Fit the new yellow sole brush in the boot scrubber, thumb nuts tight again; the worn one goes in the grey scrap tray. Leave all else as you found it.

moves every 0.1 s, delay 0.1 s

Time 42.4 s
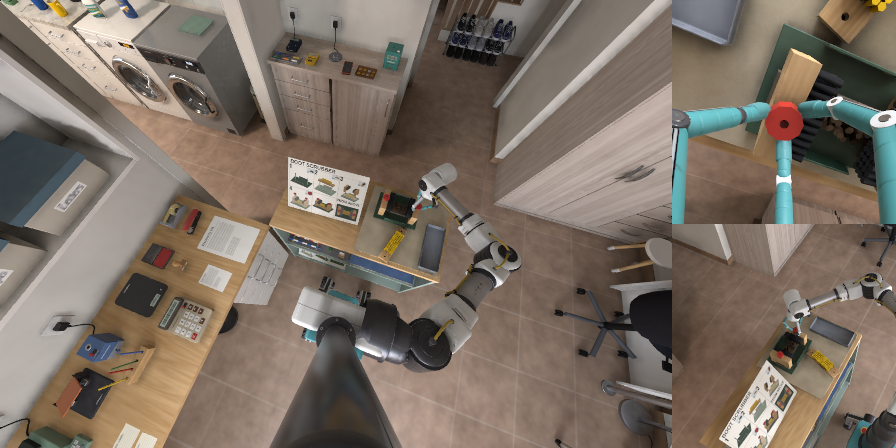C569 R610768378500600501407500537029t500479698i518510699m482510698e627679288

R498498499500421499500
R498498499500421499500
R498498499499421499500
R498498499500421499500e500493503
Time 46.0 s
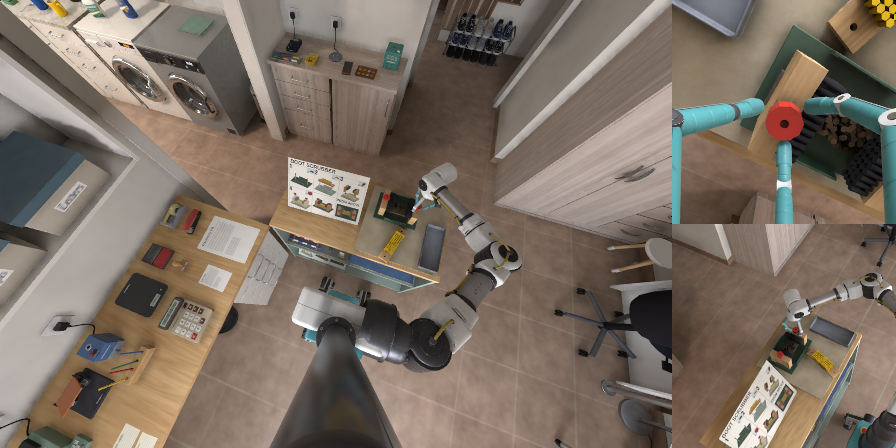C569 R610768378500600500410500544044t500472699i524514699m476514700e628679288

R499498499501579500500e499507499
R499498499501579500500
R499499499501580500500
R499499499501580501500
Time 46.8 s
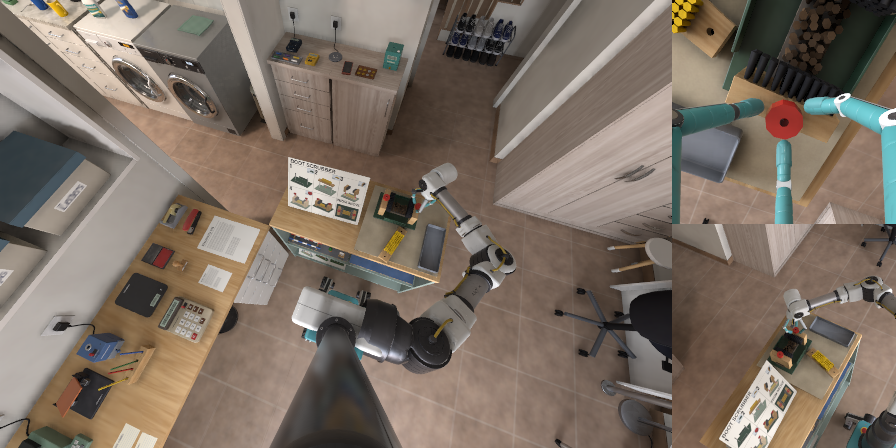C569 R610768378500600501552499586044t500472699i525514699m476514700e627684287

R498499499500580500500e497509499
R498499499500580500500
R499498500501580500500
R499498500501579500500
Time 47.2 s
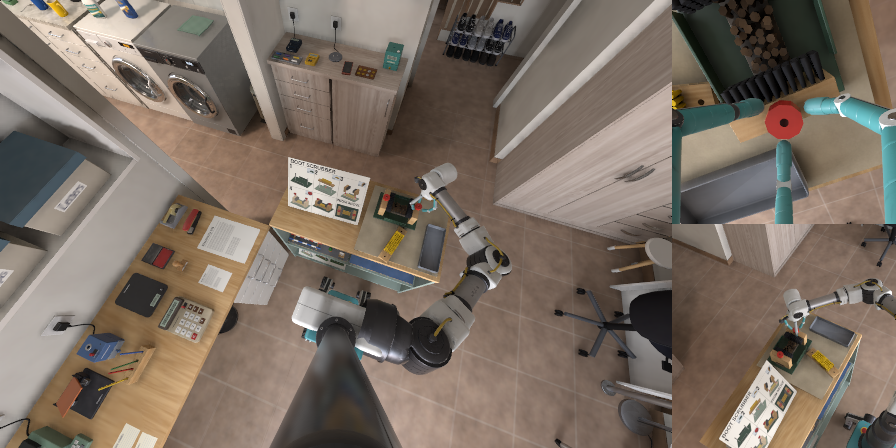C569 R610768378500600500598500519044t500472699i525514699m476514700e626687287

R499499499501576500500e497510498
R498498499500556500500
R498499499500534500500
hold
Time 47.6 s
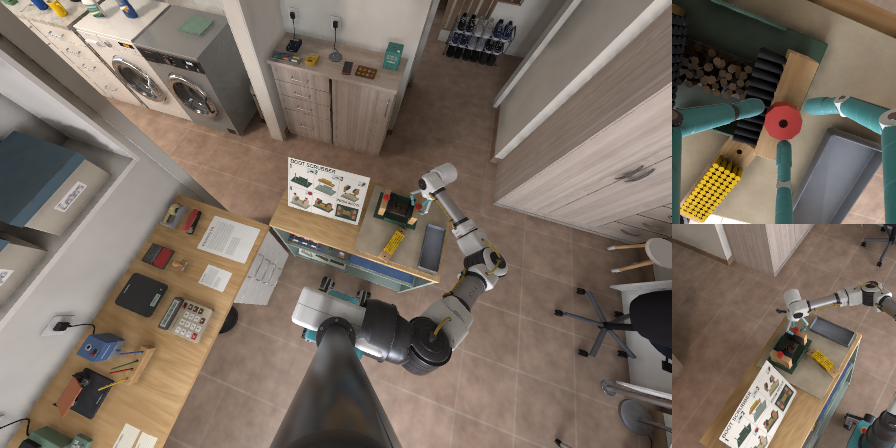C569 R610768378500600501583500445044t500472699i525514699m476514700e625691287

R499499499
hold
hold
Rt500503500i499499501m503498500
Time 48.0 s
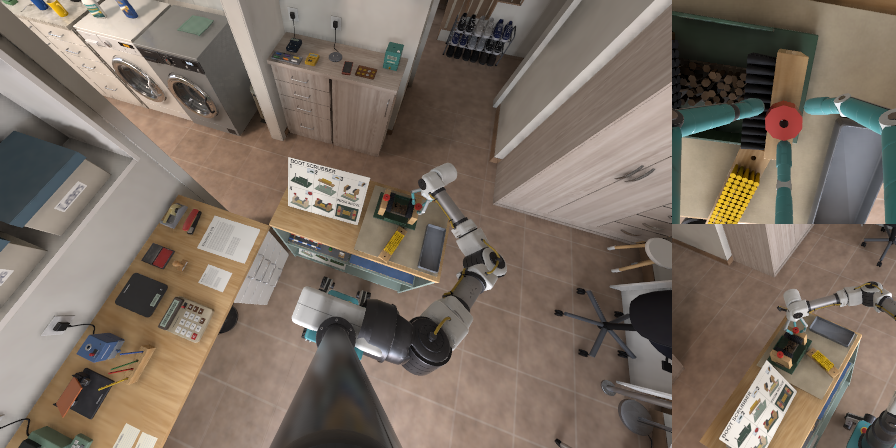C569 R610768378500600500575500434044t500472699i525514699m476514700e624691287

R499498499500499500500t500505500i497498501m505497500
Rt500505500i496498500m505497500
R499498499500498500500t500505500i495497500m504498500
R499499499500497500500t500503499i495497498m505497498
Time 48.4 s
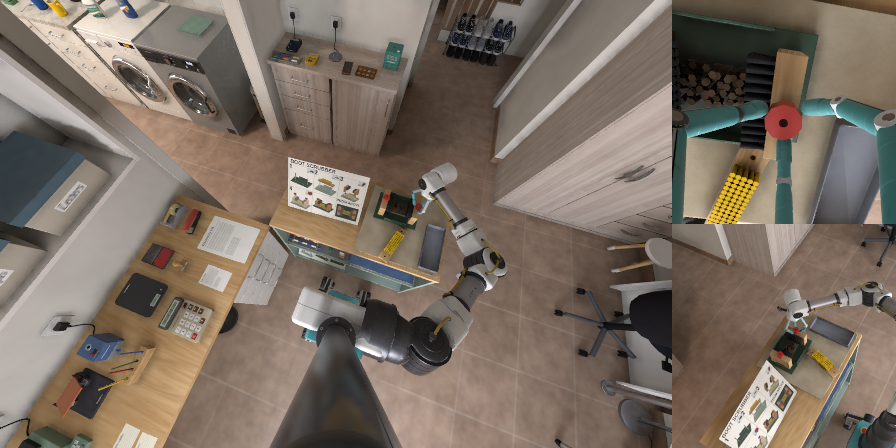C569 R610768378500600500576500435035t500476700i521512700m480511700e624691287

R499499499500492499500t500509497i489494496m511493496
R499499499500473499500t500511497i487493496m514492495
R499498500500452499500t500513496i486492495m516491494
R499498499500435500500t500515495i484490494m520490493
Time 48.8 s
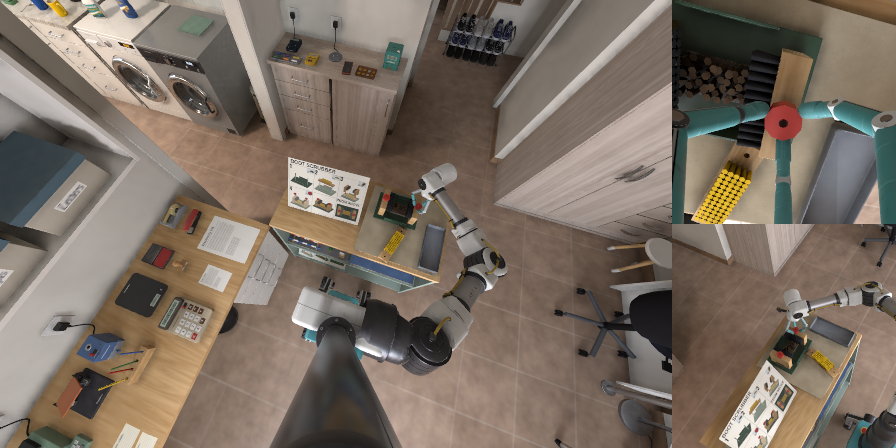C569 R610768378500600500584500446031t500478699i518511699m481510699e625691287

R499498499500427500500i484489494e504489502
R499498499500423500500t500514496
R499498499500422499500t500516495i482487493m522488492
R499498499500421499500t500514496i484489494m519490493e503488502
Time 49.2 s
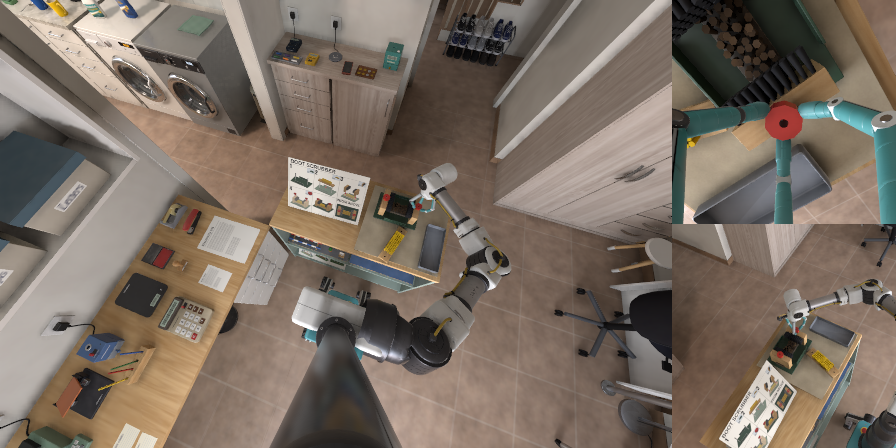C569 R610768378500600500598500517030t500478699i518511699m482510699e626688287

R498498499500421499500
R499498499499421499500
R499498499499421499500
R499498499499421500500e501490504
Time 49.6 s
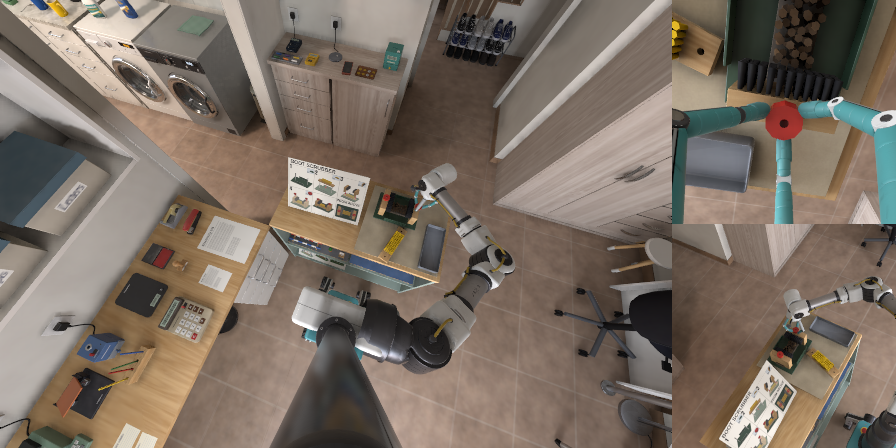C569 R610768378501600501554499584030t500479699i519511699m482510699e627685287

R499498499499420500500
R499498499500420500500
R499498499500421499500
R499498499500421499500e501492503
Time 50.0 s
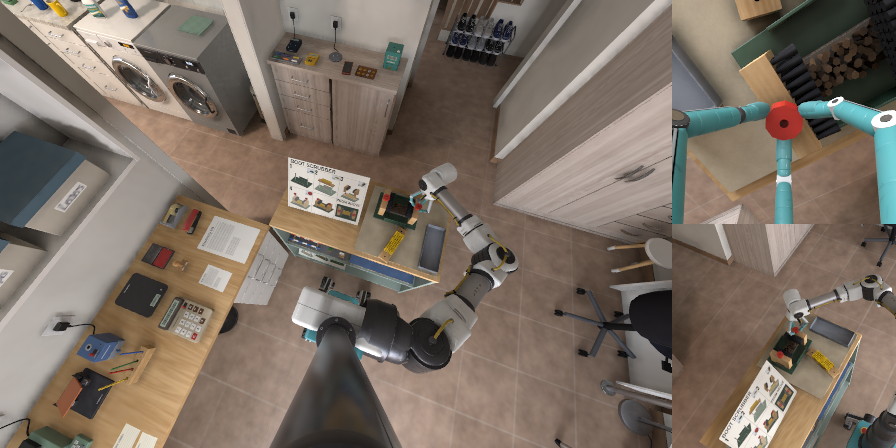C569 R610768378500600500474500597030t500479699i518511699m482510699e627682288

R499498499500421499500
R499499499499421499500
R499499499499421499500
R499499499500421499500e501492502
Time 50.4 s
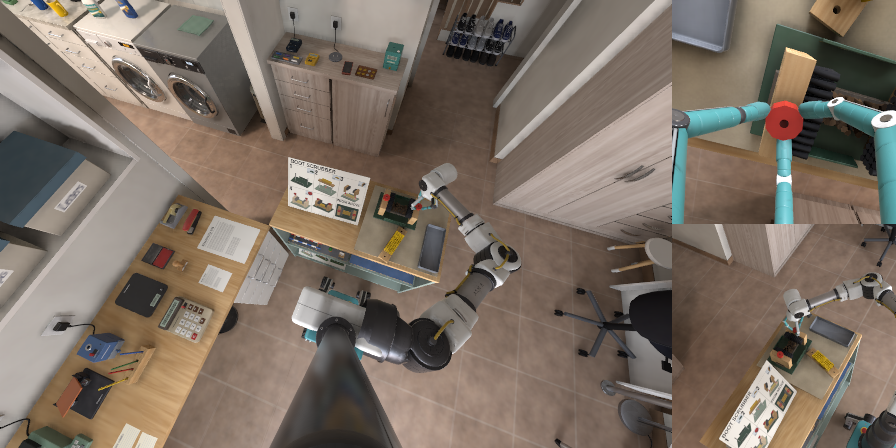C569 R610768378500600500412500547030t500479698i518511699m482511699e628680288

R499499499500421499500
R499498499500421499500t500513496
R499498499499420499500t500515496i481487493m522487492
R499499499499420499500t500518494i479486491m524486490
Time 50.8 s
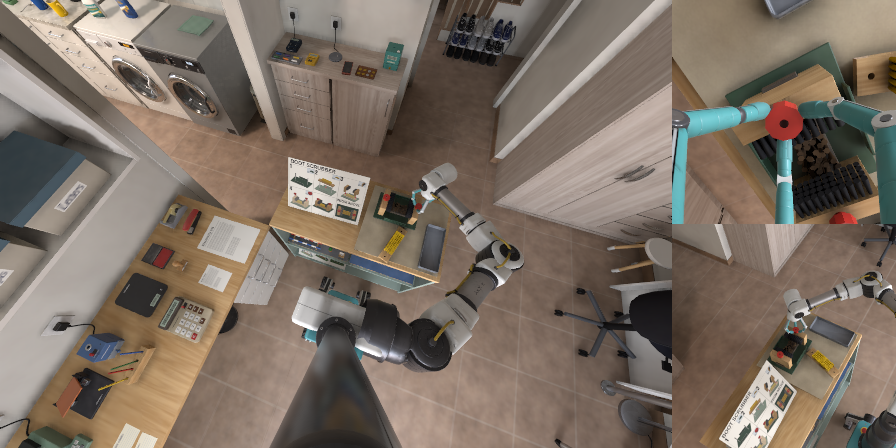C569 R610768378500600501406501467030t500479698i519511699m482511699e628678289

R499499499499421499500t500520493i476484490m527484488e499493504
R499499499500421500500
R499498499500425500500
R499497499500444500500
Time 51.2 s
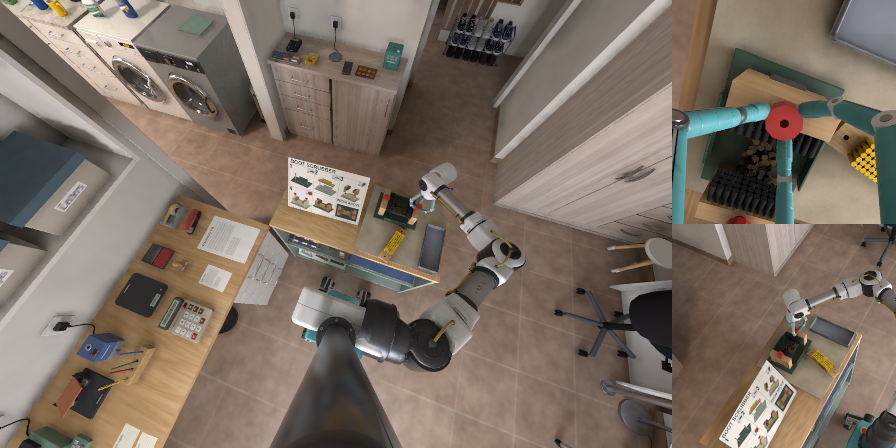C569 R610768378500600500461500408029t500479698i519511699m482511699e628676289

R499495499500466499500
R499492499
R499490499t500516495i480487492m522486491
Rt500513497i484489494m518489493
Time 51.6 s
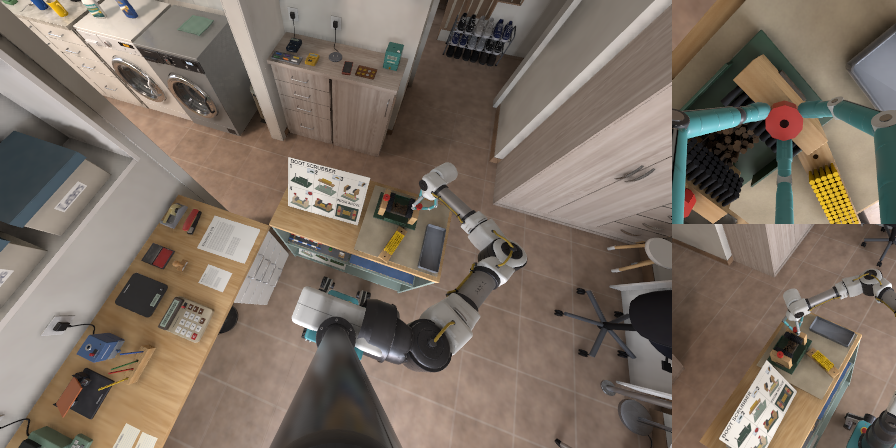C569 R610767378501600500498500400029t500479698i519511699m482511699e628675289

hold
hold
Rt500514496i483490494
hold
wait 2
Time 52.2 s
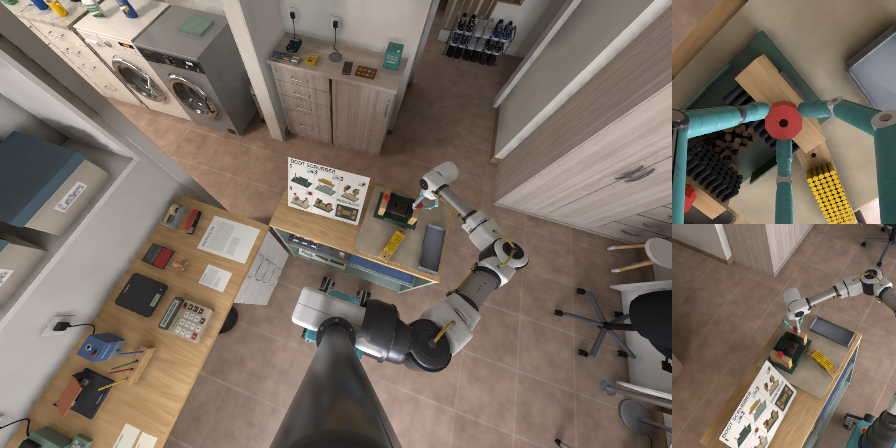C569 R610765378501600500499500400030t500478699i519510699m482510699e628674289

hold
R498485497500506500500
R497474491500513500500
R495471475500526501500e518486477
R492477456500539501500
R491487442500550501500
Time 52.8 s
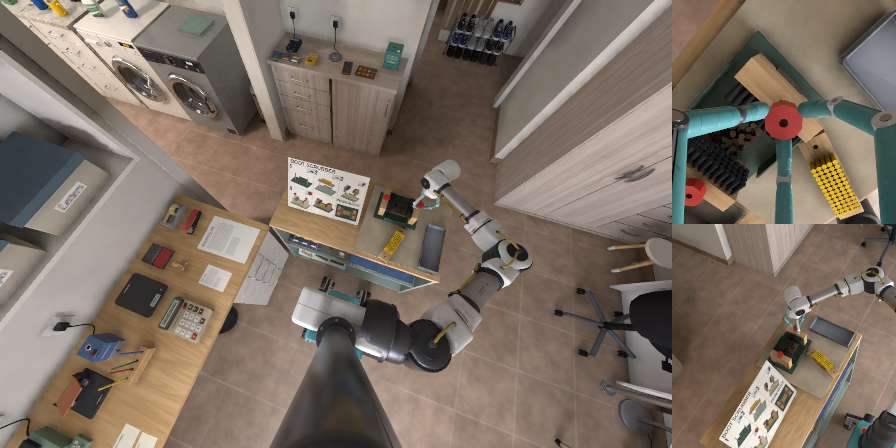C569 R610760376501600501489501401030t500478699i519510699m482510699e630672287

R490494437500557501500t500515495i482490493m519488492
R490500438500561501500t500517494i479488492m522486491
R490506441499563501500t500519494i477486491m524484490
R490514445499564501500t500520494i475485490m526484489e515507460
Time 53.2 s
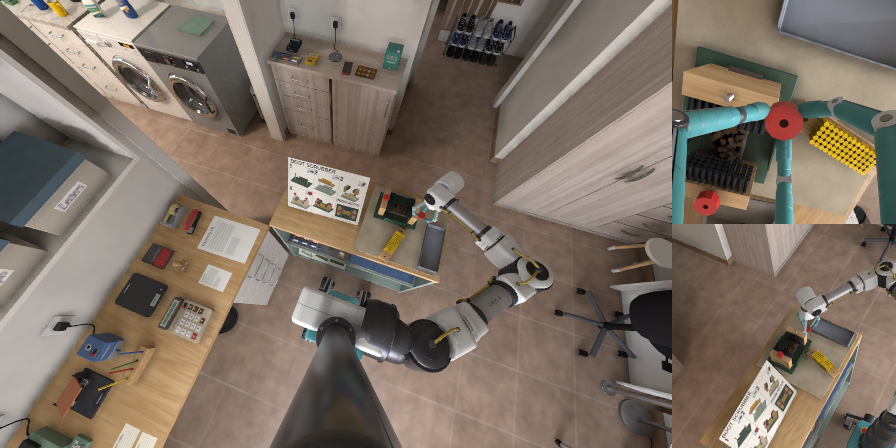C569 R607757359500600501438501421030t500479698i518511699m482510699e639671273

R491524451499564501500e511510465
R492536458499564501500
R493547466499564501500
R494556472499561501500
